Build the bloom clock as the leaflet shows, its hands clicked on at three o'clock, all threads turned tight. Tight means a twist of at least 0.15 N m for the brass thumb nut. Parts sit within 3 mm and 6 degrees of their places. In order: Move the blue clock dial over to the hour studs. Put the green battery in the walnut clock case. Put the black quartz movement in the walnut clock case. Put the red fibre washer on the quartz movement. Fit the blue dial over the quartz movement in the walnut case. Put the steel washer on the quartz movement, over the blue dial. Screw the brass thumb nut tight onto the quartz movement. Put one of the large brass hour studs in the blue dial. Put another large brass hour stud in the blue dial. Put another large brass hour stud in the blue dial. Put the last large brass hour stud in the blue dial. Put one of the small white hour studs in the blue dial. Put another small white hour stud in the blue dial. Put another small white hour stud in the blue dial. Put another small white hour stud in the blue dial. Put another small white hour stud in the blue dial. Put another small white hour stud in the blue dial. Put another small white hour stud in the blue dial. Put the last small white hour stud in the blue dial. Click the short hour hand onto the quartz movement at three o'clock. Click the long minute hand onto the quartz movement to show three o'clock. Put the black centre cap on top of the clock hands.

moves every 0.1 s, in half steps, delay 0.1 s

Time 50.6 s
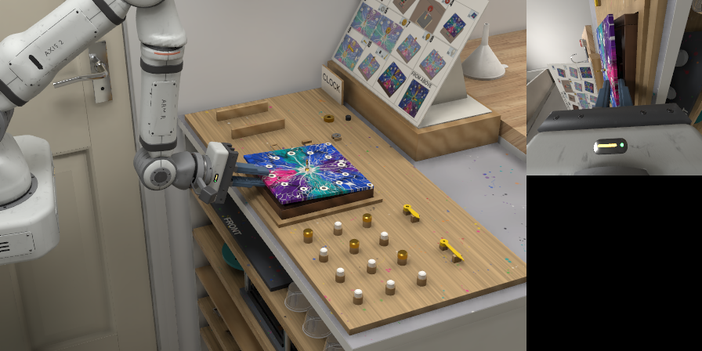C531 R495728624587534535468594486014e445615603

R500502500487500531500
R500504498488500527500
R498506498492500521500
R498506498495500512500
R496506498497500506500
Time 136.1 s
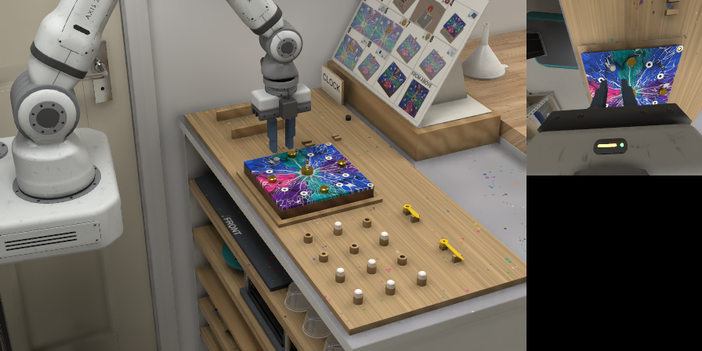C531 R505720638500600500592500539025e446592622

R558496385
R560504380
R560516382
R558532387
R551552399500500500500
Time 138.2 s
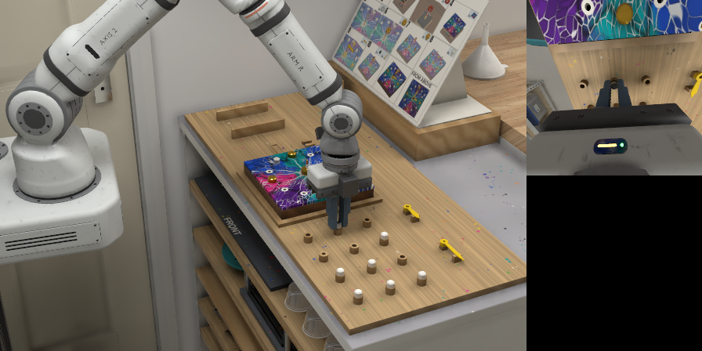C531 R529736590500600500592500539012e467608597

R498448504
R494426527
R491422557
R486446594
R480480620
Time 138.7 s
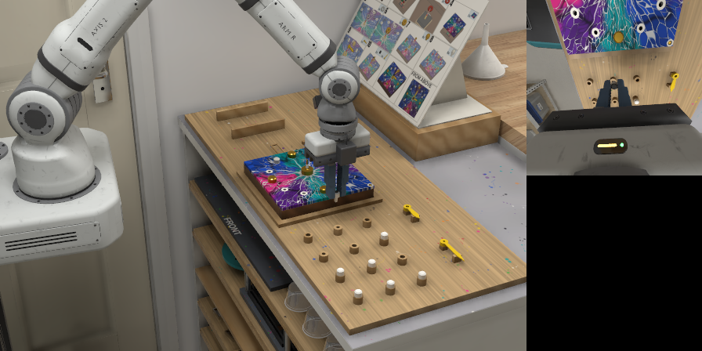C531 R528720598500600500592500539012e460600601

R480498634
R480500636500500500500
R478498634
R477502632
R480510622
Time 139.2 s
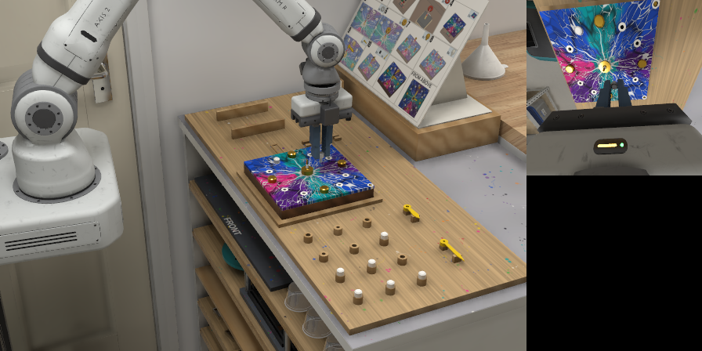C531 R522719633500600499592500539012e455598617

R483520604
R490532569
R495538535
R499526510
hold
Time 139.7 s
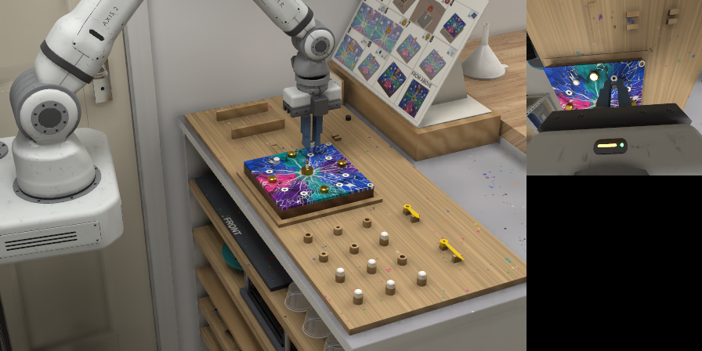C531 R519726652500600500592500539012e457602629

hold
hold
hold
R500500500
R498502500
R498506500
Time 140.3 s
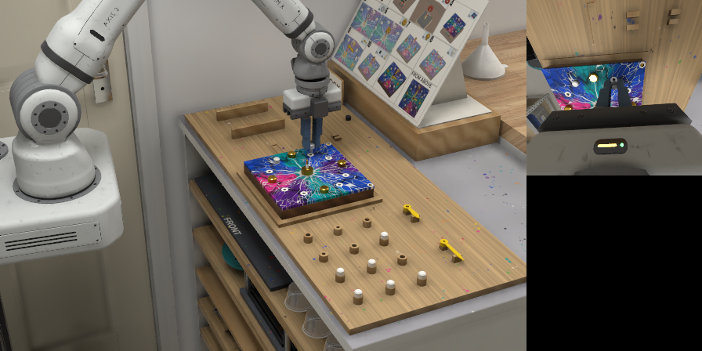C531 R519727652500600500592500539012e458602629

R498508500
R500508500
R500508500
R500510500
R500512500
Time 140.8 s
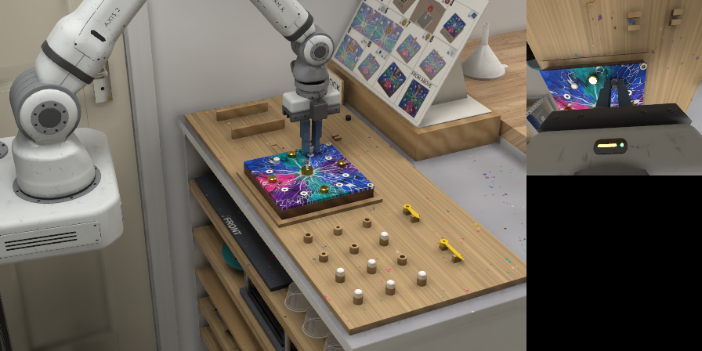C531 R519728652500600500592500539012e458603629

R502510500
R500508500
R500506500
R500504500
hold
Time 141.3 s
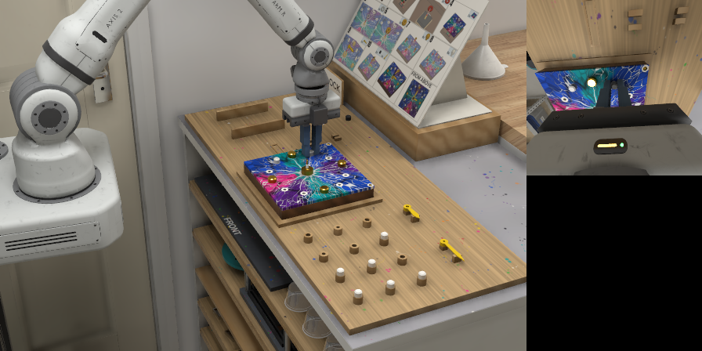C531 R519731652500600500592500539012e460604630

hold
R500502500500500500513
hold
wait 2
R502494500
R500474500
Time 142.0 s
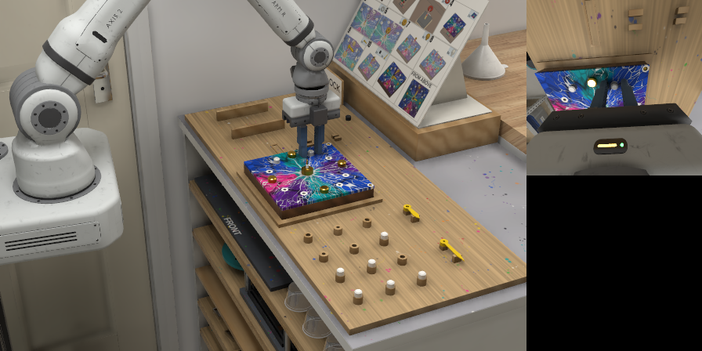C531 R519731652500600500592500539025e460604630

R501452492
R503442464
R506450429
R509472395
R509490377
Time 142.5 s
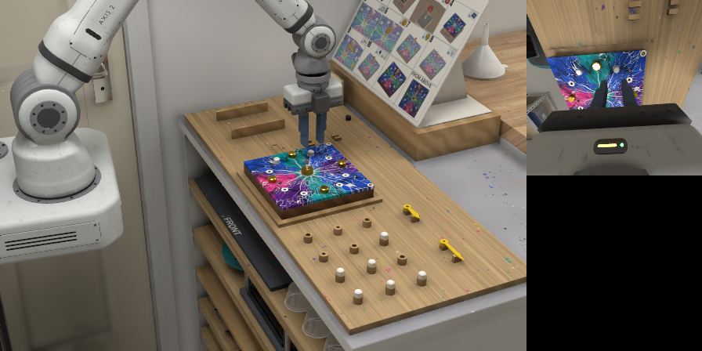C531 R520721645500600500592500539025e455599625

R509498369
R511500369
R511500369
R511500369
R511500369
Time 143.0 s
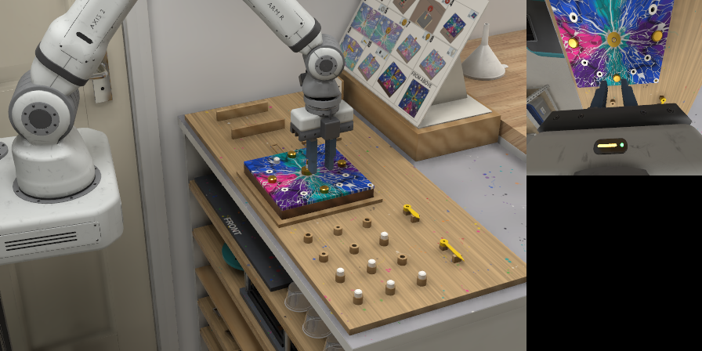C531 R523719612500600500592500539025e455597609

R511500369
R511500369
R511502369
R511512371
R512526379500500500500
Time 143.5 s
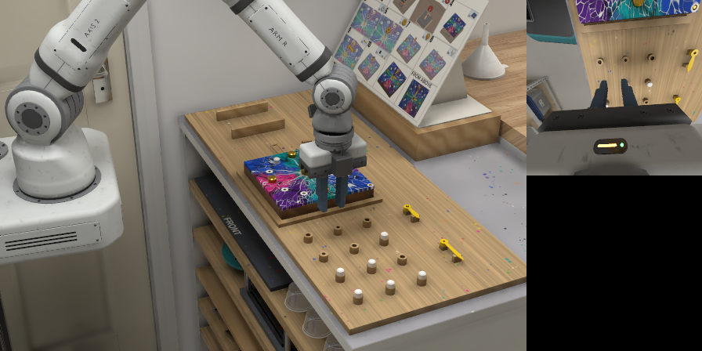C531 R525720578500600500592500539025e457599592

R509550401
R506568429
R503568460
R502550478
R501526490
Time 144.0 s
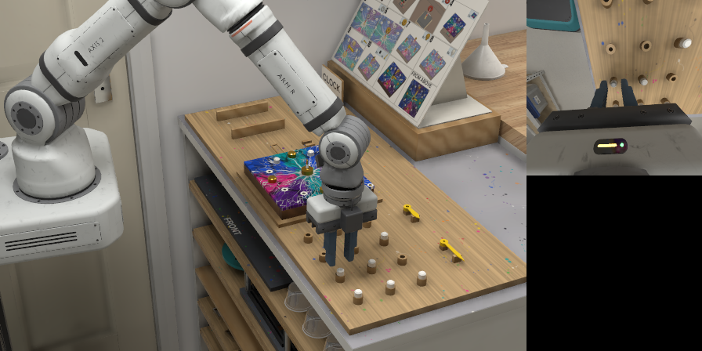C531 R527732555500600501592500539025e464609579

hold
hold
hold
hold
R500500502500500500475
hold
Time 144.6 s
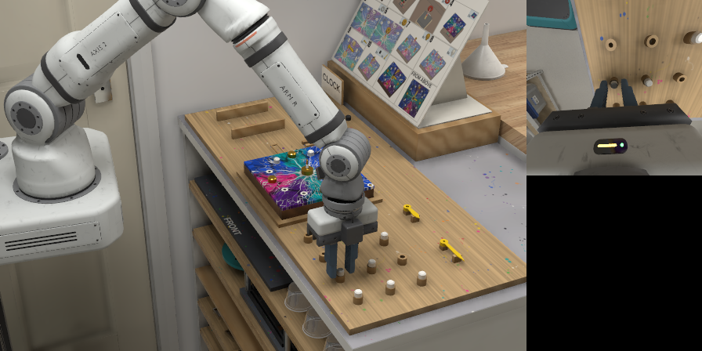C531 R527736553500600500592500539025e466612578

hold
hold
hold
hold
R500494500
R500474500
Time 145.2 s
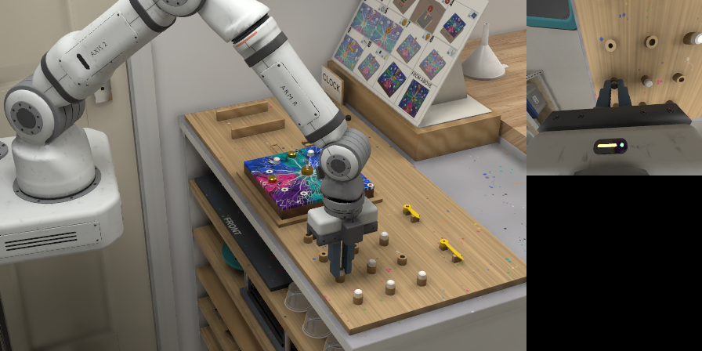C531 R527736554500600500592500539012e466612578

R498452504
R490432525
R480428550
R469450585
R459480608
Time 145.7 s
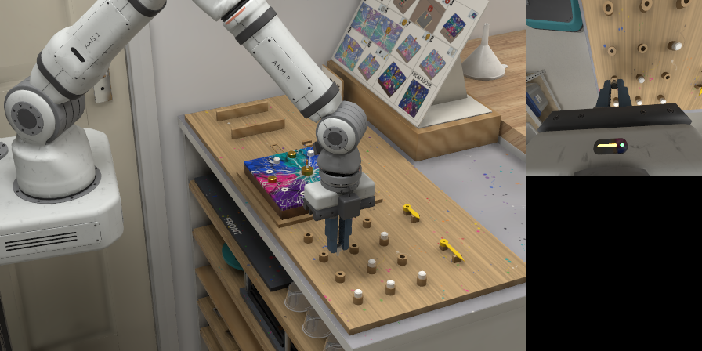C531 R526723559500600500592500539012e459603583

R454498620
R454498622
R454498620
R454500620
R454500620
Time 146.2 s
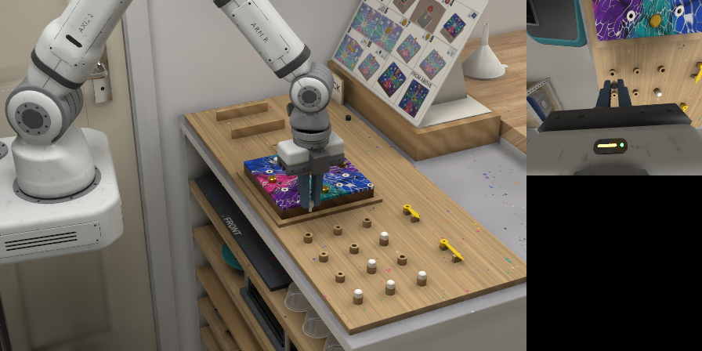C531 R515721589500600500592500539012e451594598

R454500620500500500500
R456500620
R458502618
R461508608
R466516593
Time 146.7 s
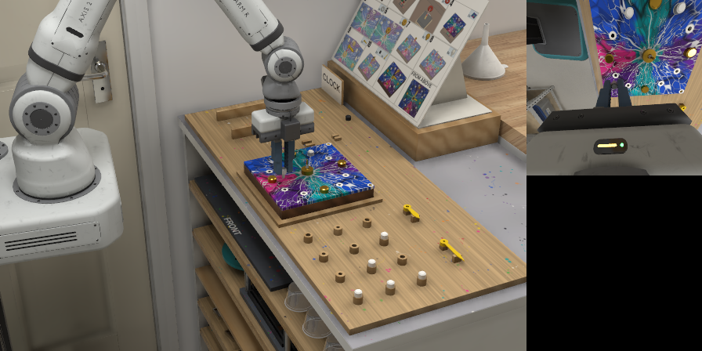C531 R503721620500600499592500539012e444590612

R476526566
R485530539
R493520517
hold
hold
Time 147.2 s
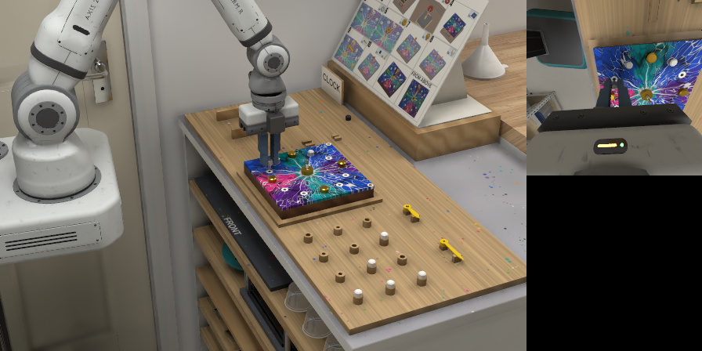C531 R497727635500600500592500539012e446592620

hold
hold
hold
R500502502
R502506502
R502510502
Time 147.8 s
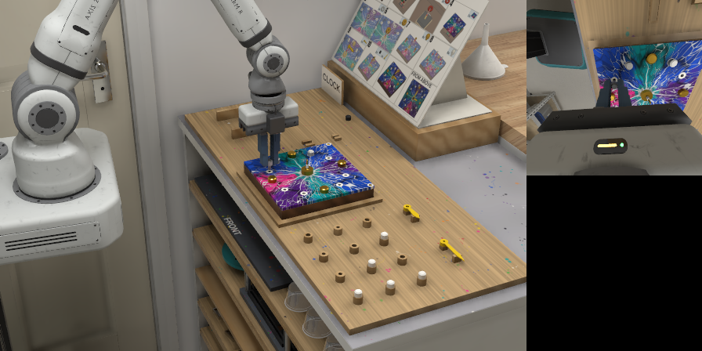C531 R497727635500600500592500539012e446592620

R500510500
R500510500
R498512500
R502500500
R500500500
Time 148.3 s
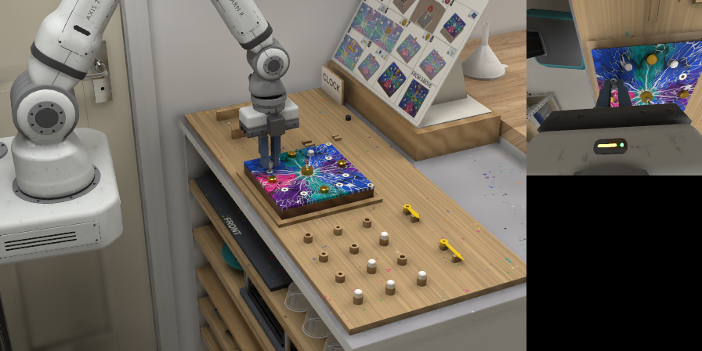C531 R498728636501600500592499539012e447592621

hold
hold
hold
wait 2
R498498500
R498494500
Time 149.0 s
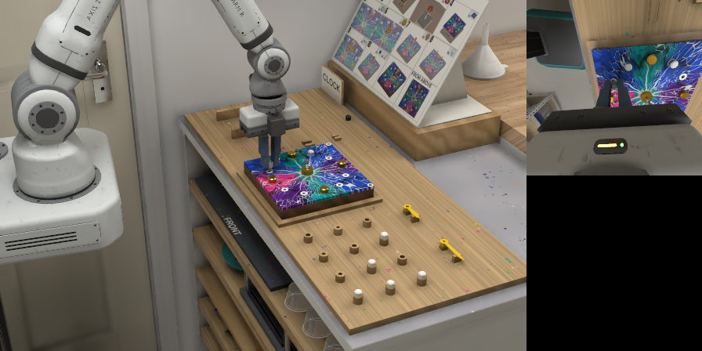C531 R498728636500600500592500539012e447592621

hold
hold
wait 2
R500500498
R502500498
R502504498
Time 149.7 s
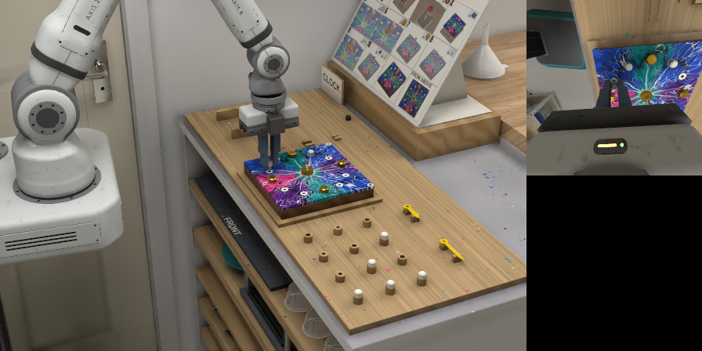C531 R497727636500600500592500539012e446592621

R500506500
R498508500
R500508500
R500510500
R502512500
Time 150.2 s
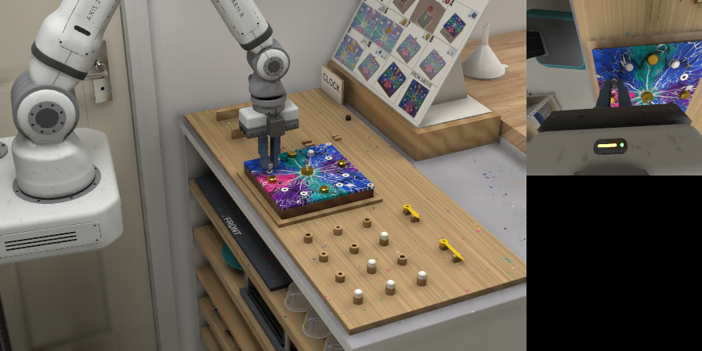C531 R497729635500600500592500539012e447593621

R502510500
R502508500
R502506500
hold
hold
